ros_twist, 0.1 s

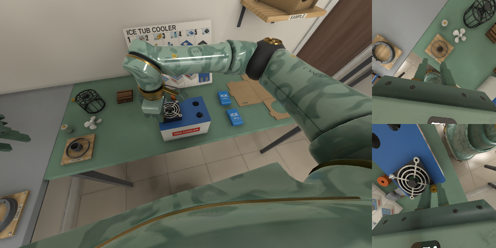R 420 -4 147, 2 0 -100, -94 35 -2, 16. L 400 384 211, 28 12 -95, 40 -92 0, 32. Base. Camera 147 -19 519, 50 -15 -85, -28 -96 0

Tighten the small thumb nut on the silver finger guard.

right_twist: {linear: {x: -0.002, y: 0.002, z: 0.020}, angular: {x: -0.02, y: -0.03, z: 2.18}}
right_gripper: {position: 0.031}
left_twist: {linear: {x: 0.000, y: 0.000, z: 0.000}, angular: {x: 0.00, y: 0.00, z: 0.00}}
left_gripper: {position: 0.032}
cmd_vel: {linear: {x: 0.000, y: 0.000}, angular: {z: 0.00}}
